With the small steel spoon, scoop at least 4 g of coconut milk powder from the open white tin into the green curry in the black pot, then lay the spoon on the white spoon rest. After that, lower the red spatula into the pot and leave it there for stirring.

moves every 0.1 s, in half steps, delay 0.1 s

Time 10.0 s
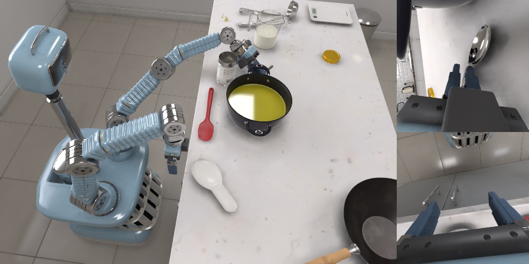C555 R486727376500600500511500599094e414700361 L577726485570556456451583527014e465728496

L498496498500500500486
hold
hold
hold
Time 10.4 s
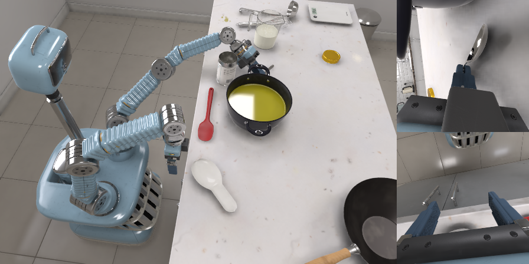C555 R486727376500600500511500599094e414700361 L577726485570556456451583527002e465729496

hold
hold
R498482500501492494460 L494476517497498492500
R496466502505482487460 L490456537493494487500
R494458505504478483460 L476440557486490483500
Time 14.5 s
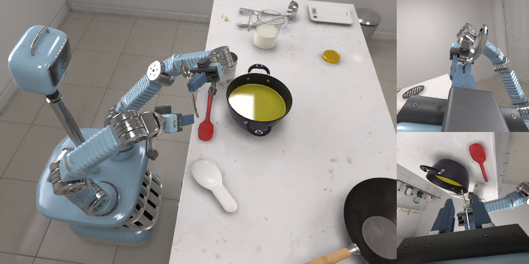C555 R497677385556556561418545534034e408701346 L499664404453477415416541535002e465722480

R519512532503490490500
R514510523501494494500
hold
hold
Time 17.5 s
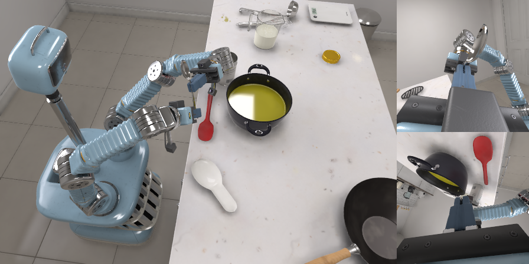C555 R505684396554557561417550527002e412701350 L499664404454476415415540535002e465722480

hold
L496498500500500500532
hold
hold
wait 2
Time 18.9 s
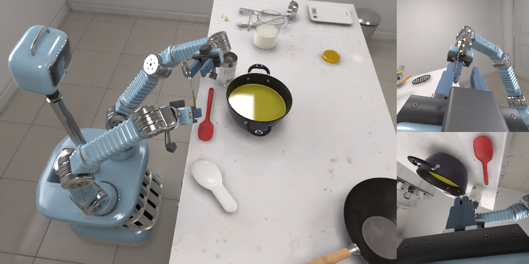C555 R506683397556558559419552526002e413701353 L501666427468484407410536524034e452718497

R539486552475508474500e514498555 L488506602508468515500
R539486550475510474500e512498559 L494512603502466516500
R537486549475510472500e512502555 L498518603498466516500
R537486547475510472500e511504551 L502524602494468517500
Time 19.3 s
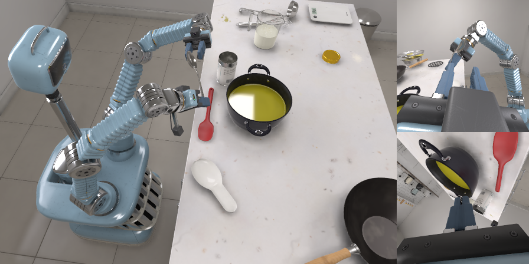C555 R514681408569556545431570520002e416700364 L500668449493486401403526503034e430710503

R539486546477508472500e513506553 L504526604492468517500
R539484548477508472500 L504528604492466517500
R537486547475508472500 L500528604495466515500
R537484545477508472500 L492526601497466514500
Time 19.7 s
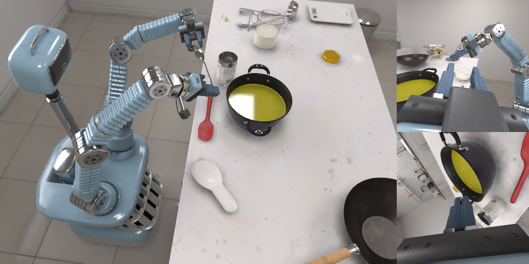C555 R523679418582549531446584510002e419702376 L501674471519481404403513478034e419704495

R536486543477508470500 L486524602497466514500
R534486541477508470500 L486518576499474510500
R532486541477508472500 L492508539500486504500
R534486541477508472500 L497500508
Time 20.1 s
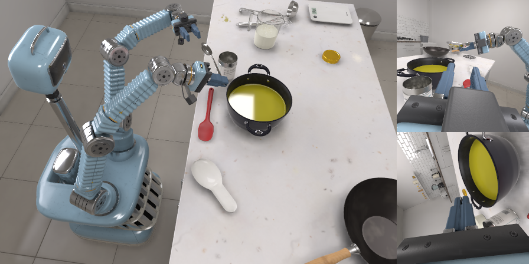C555 R530677426591537520462593498002e421704383 L500679488540483410409505459034e416702490

R534484539477506472500 L498496498500500500500
R530484539477506472500
R530486537477508472500
R528486537477508470500
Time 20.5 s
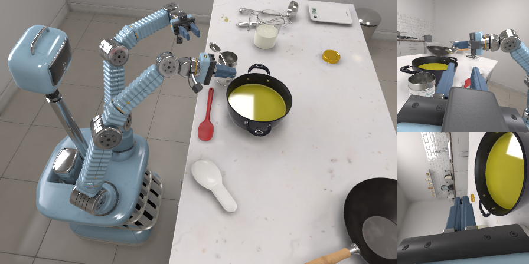C555 R538675436598520509482597482002e427711396 L499679489541483411410504457034e416702489

R527486533477506470500
R525486534475506472500
R523486532475508472500
R521496528479506474500
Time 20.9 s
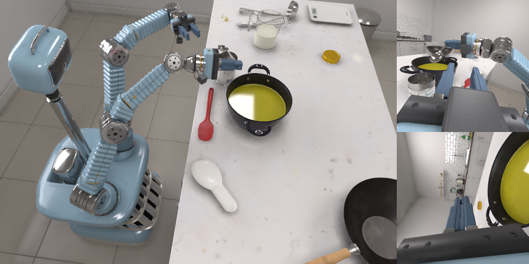C555 R544673444600501503500594465002e431717405 L499679489541483411410504457034e416702489

R514508521484504480500
R505512512491502489500
R500506504
R498498498500500498500
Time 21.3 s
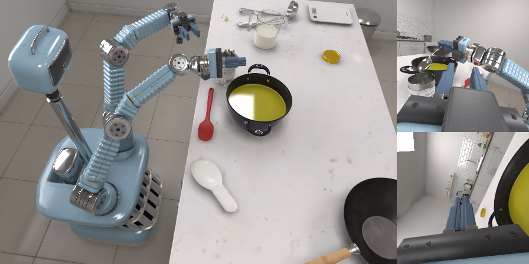C555 R547675448599489500510589456002e430719409 L499679489541483410410504458034e416702489

R498496496
hold
hold
hold
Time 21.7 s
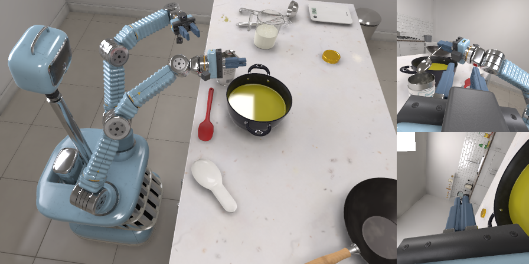C555 R547674448599489500510589455002e429719409 L499679489541483410410504458034e416702489

hold
hold
R498496496
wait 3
R495496509488500497500
R492492521473498493500
R489492529467498491500
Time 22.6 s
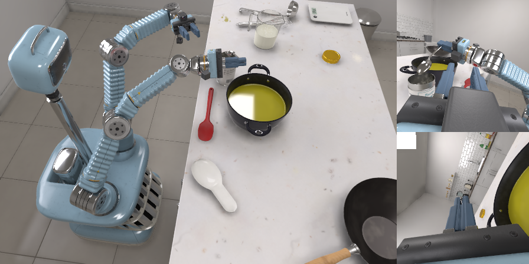C555 R546674450599487502512584448002e429719410 L499679489541483410410504458034e416702489

R491492527467498491500
R491492527467498491500
R491492527467496491500
R489492529467498491500
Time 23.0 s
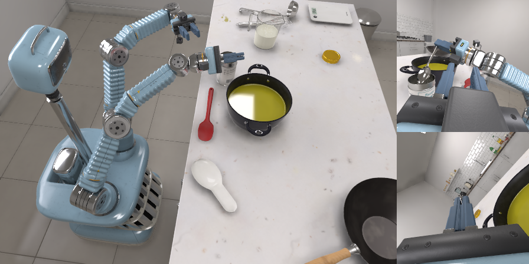C555 R545673456598482507518568429002e429720411 L499679489541483410410504458034e416702489

R489492527469498491500
R489494529467500489500
R491496527467500489500
R491502529467500491500
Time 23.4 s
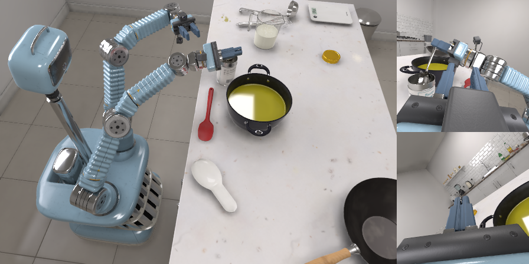C555 R543673462597477513522548415002e429721412 L499679489541483410410504458034e416702489

R489508527469500491500
R489516529469500491500
R489524529471500493500
R492534521480500496500
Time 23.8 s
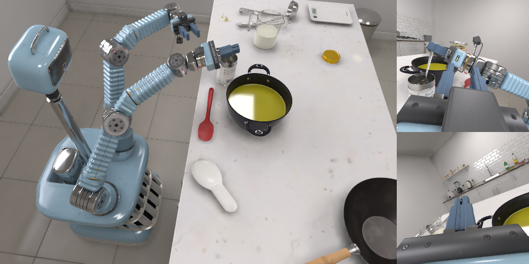C555 R542676469595475518524527407002e426722415 L499679489541483410410504458034e416702489

R493540513
R496542502506500501500
R498538496520500504500
R499528490529500507500
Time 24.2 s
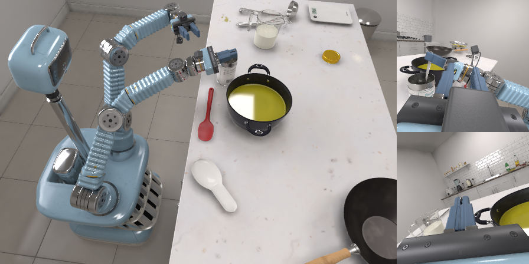C555 R541685470595476518525529407002e420725421 L499679489541483410410504458034e416702489

R499518488533500509500
R502504480533500509500
R503492472533500509500
R506484463535500509500e507492489
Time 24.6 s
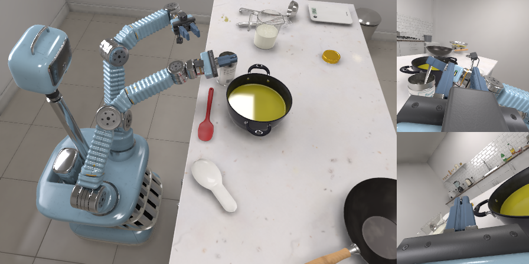C555 R542688468597478513523548415002e419726422 L499679489541483410410504458034e416702489

R506486461535500509500e507492489
R506490461533500509500e505492489
R508494461535500509500
R506498463535500509500
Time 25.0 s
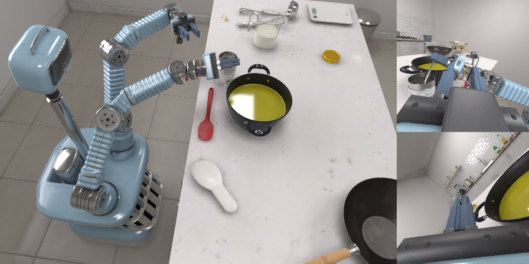C555 R544686459598482508519571432002e420723419 L499679489541483410410504458034e416702489

R507504465533502509500
R505508469533502509500
R505512471533500509500
R503512474535500509500
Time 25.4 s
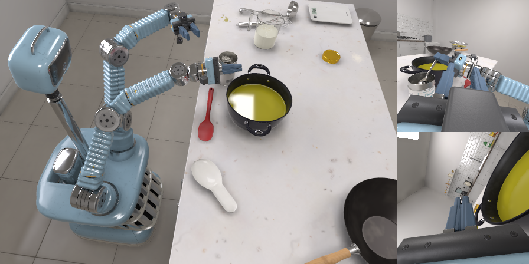C555 R546688453599487503513586450002e419722418 L499679489541483410410504458034e416702489

R503512474533500509500
R504508476533500511500
R502500478533500509500
R502484478529500507500
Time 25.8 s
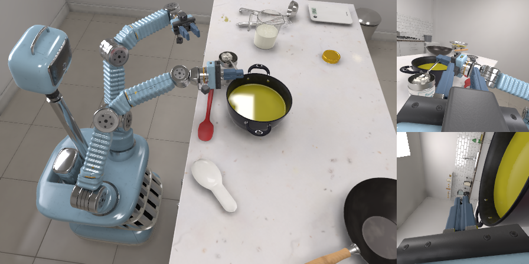C555 R547690449600492501508595470002e419721417 L499679489541483410410504458034e416702489

R502470478523500506500
R500474484515500505500
hold
R498496498
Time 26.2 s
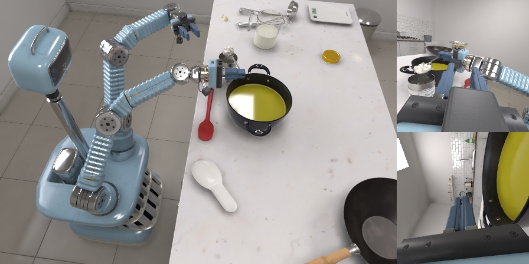C555 R548686446600496500504598483002e422718412 L499679489541483410410504458034e416702489

hold
hold
hold
hold
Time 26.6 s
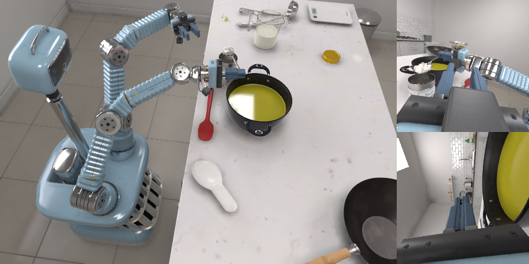C555 R548686446600496500504598483002e422718412 L499679489541483410410504458034e416702489

R501492488
R504486476500502500500
R508480461500504500500
R511476451500504498500
R513476444500504498500
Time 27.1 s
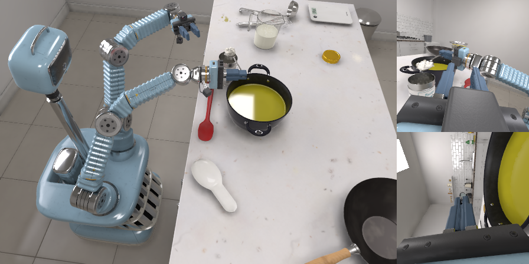C555 R549684440600496499504598482002e423717409 L499679489541483410410504458034e416702489

R512476442500506500500
R512480442500506500500
R514484440500506498500
R514488440498506498500
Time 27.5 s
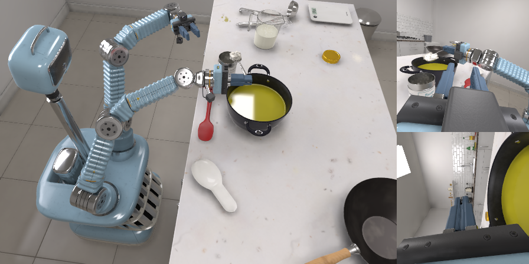C555 R552681429600495495504598482002e425714404 L499679489541483410410504458034e416702489

R514494436498506500500
R516500436500506500500
R516504434500506500500
R516508434500508500500
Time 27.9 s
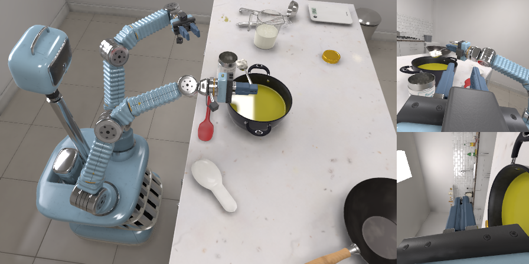C555 R555680418599495491503598481002e426713401 L499679489541483410410504458034e416702489

R516508434498508498500
R515508432496506498500
R516506436492506499500
R510492455480506498500
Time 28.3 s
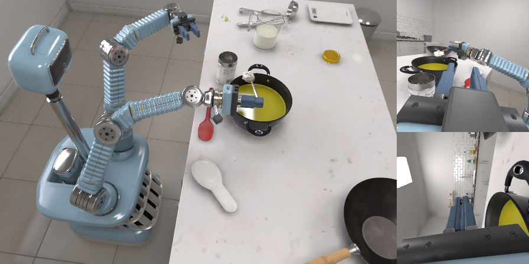C555 R560683403599494486503598478002e427712398 L499679489541483410410504458034e416702489

R506480481470504497500
R500472502463502496500
R497470514461500496500
R495470527461500496500
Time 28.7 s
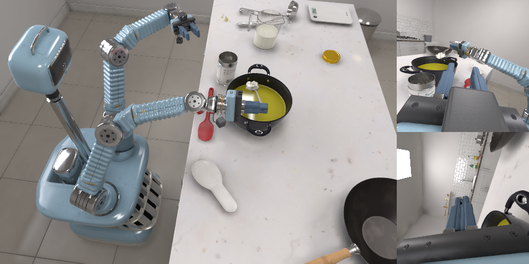C555 R561679400598489486504590457002e429712397 L499679489541483410410504458034e416702489

R493470531461500496500
R493472535461500496500
R493472535461500496500
R494474537463500496500
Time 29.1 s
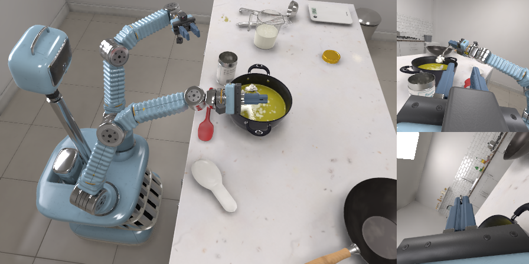C555 R560674407598483490506574433002e430713398 L499679489541483410410504458034e416702489

R494474539463500496500
R494474543461500496500
R492474545461500496500
R493476549461498496500
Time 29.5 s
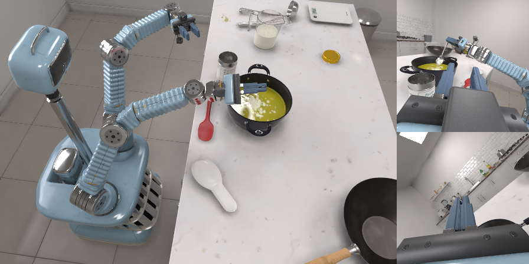C555 R560669416597478495507553416002e432714398 L499679489541483411410504458034e416702489

R493476551461498496500
R493476551461500496500
R493476547463500496500
R495484529476500496500
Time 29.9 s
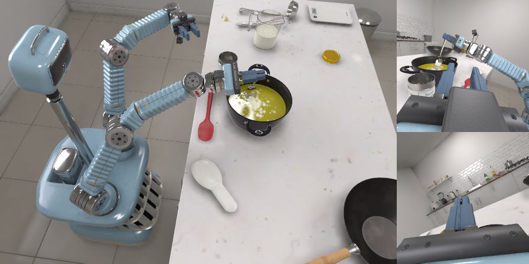C555 R559665426597476501508528404002e437717397 L499679489541483411410504458034e416702489

hold
hold
hold
R496496498
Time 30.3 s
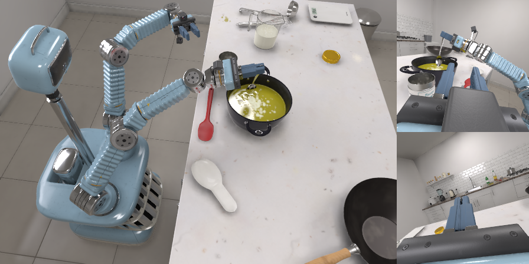C555 R559664429597475503509520402002e438717397 L499679489541483410410504458034e416702489

hold
hold
hold
hold
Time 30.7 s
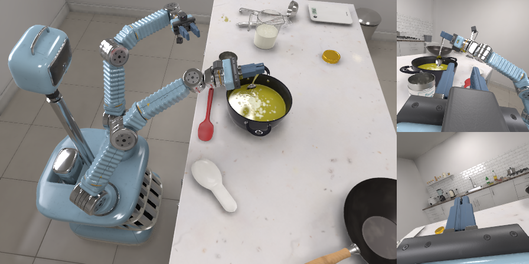C555 R559664429597475503509520402002e438717397 L499679489541483410410504458034e416702489

hold
hold
hold
hold
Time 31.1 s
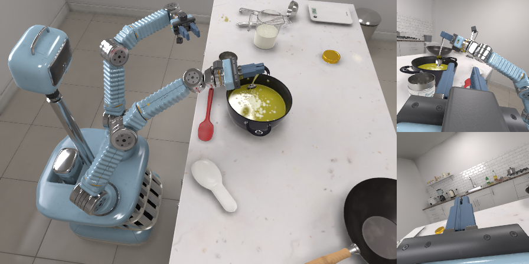C555 R559664429597475503509520402002e438717397 L499679489541483410410504458034e416702489

hold
hold
hold
hold
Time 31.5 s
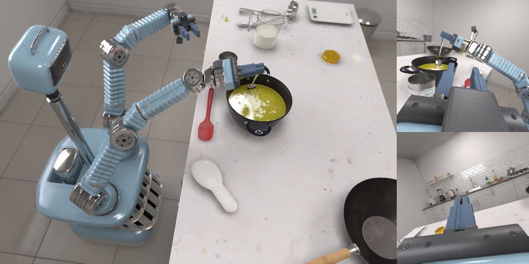C555 R559664429597475503509520402002e438717397 L499679489541483410410504458034e416702489

hold
hold
hold
hold
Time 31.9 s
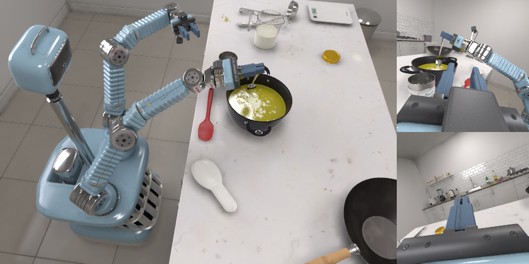C555 R559664429597475503509520402002e438717397 L499679489541483410410504458034e416702489

hold
hold
hold
hold
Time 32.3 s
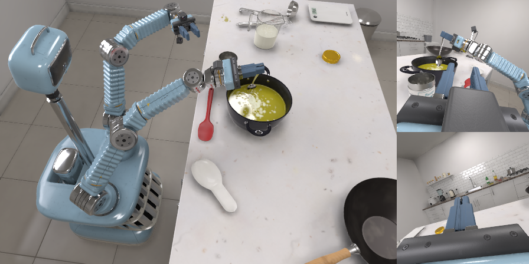C555 R559664429597475503509520402002e438717397 L499679489541483410410504458034e416702489

hold
hold
hold
hold
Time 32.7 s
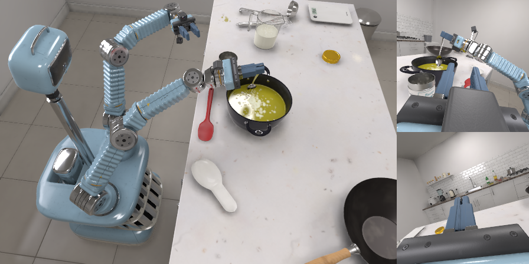C555 R559664429597475503509520402002e438717397 L499679489541483410410504458034e416702489

hold
hold
hold
hold
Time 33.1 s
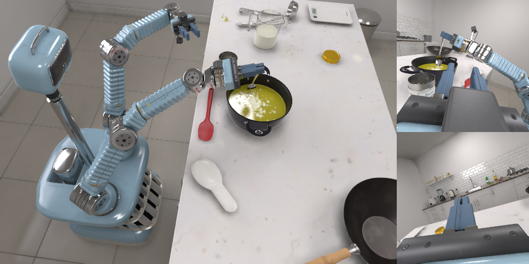C555 R559664429597475503509520402002e438717397 L499679489541483410410504458034e416702489

hold
hold
hold
hold
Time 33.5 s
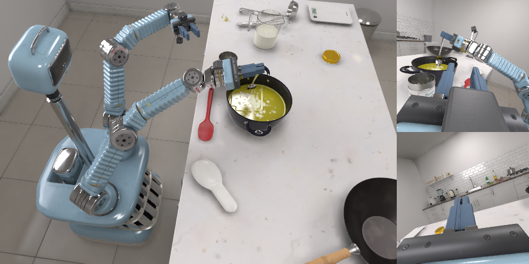C555 R559664429597475503509520402002e438717397 L499679489541483410410504458034e416702489

R488472463512494503500
R481450428525490506500
R476446400531492509500
R481464395529496513500
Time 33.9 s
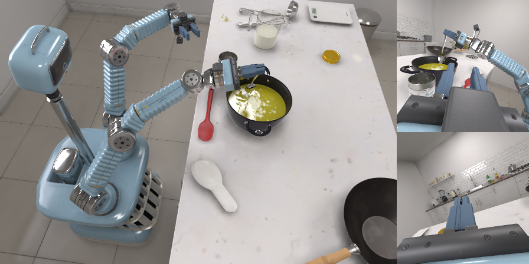C555 R556658420597477505512531406002e436712389 L499679489541483410410504458034e416702489

R485490393526502519500
R489514391525504526500
R491530390525506530500
R491540394523504532500
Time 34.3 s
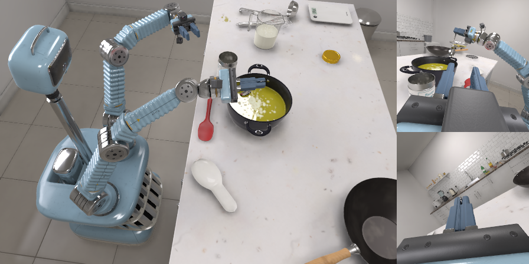C555 R554658398600491501505550413002e432707375 L499679489541483410410504458034e416702490

R492550398521504532500
R490556400521502532500
R488560405523502532500
R487564409523502532500
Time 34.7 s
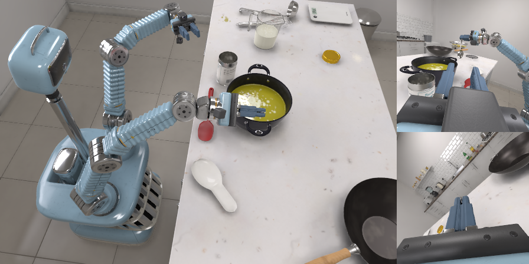C555 R553669378599513499491562422002e429705363 L499679489541483410410504458034e416702490

R487568411523500530500
R485568413523500530500e490498457
R481570413523500530500e490500459
R478570418523500528500
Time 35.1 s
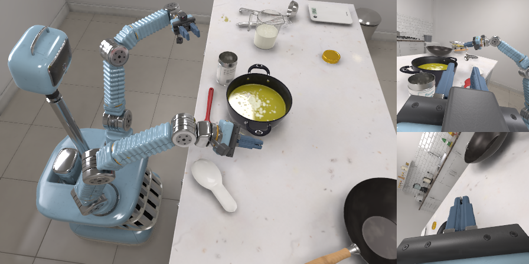C555 R551683359594534502476571434002e426704353 L499679489541483410410504458034e416702490

R476570418525500526500
R474570416527500525500
R470568419527500525500
R468568421528502523500
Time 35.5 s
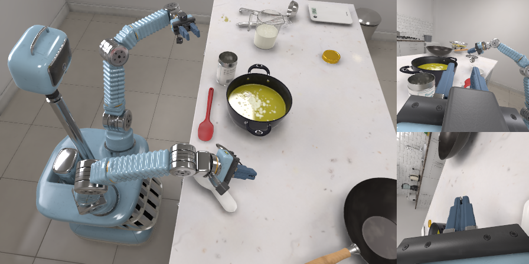C555 R546698343586550510463576447002e424705343 L499679489541483410410504458034e416702490

R466566425528502519500
R469568429526502518500
R479562454517502510500
R490554481
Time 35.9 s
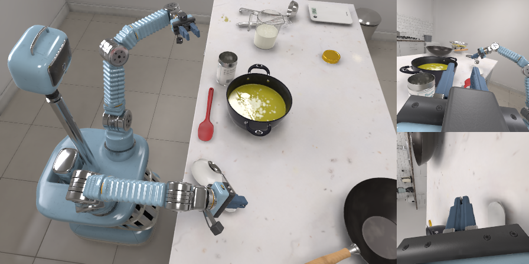C555 R540713328579558519452579462002e420706337 L499679489541483410410504458034e416702490

R496530496
R496508500500500502500
hold
hold
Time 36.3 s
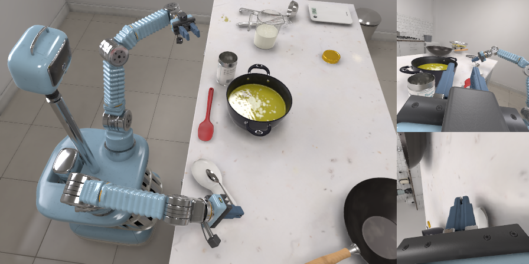C555 R539719327579559520451579464002e419706336 L499679489541483410410504458034e416702490

hold
hold
hold
R500496500
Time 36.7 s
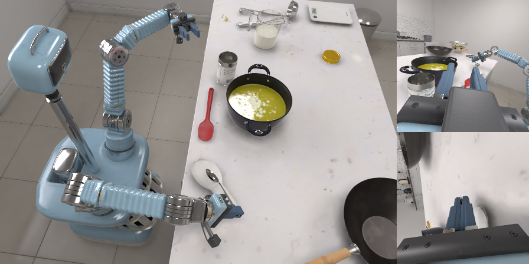C555 R539719327578559520450579463002e419706336 L499679489541483410410504458034e416702490

hold
hold
hold
hold
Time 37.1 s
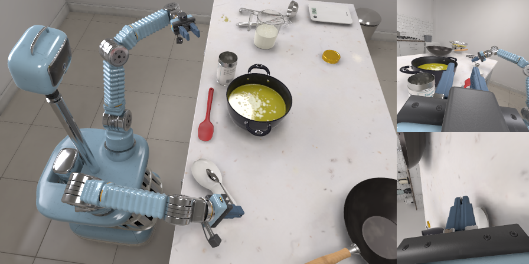C555 R539719327578559520450579463002e419706336 L499679489541483410410504458034e416702490

hold
hold
hold
hold
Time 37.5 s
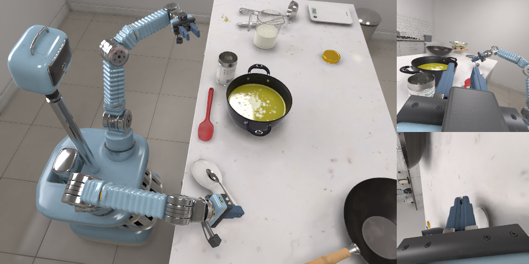C555 R539719327578559520450579463002e419706336 L499679489541483410410504458034e416702490

hold
R500516500
R504534502
R504536500500498498500
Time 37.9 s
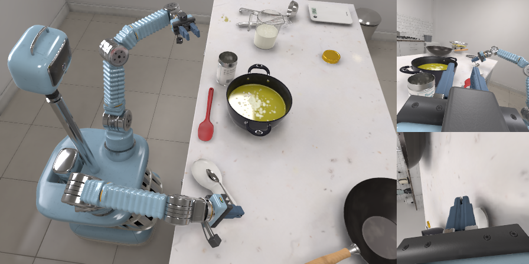C555 R540721327579559520450579463002e419706336 L499679489541483410410504458034e416702490

R500526498
R498512498
hold
hold
